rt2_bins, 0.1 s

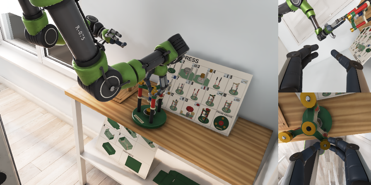R 528 -58 198, 0 -1 -100, 36 -93 0, 18, tips 0 -19 146, 12 17 146, -12 17 147. L 517 235 320, 8 -98 15, 68 -6 -73, 32, tips 0 25 146, 12 -24 147, -12 -24 147. Base. Camera -32 -770 770, 47 69 -55, 85 -52 7

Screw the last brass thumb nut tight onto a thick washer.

0 128 128 128 128 128 94 251 128 129 127 128 127 128 128 127 127 128 128 128 128 128 128 190 128 128 128 128 128 128 128 128 128 128 128 128
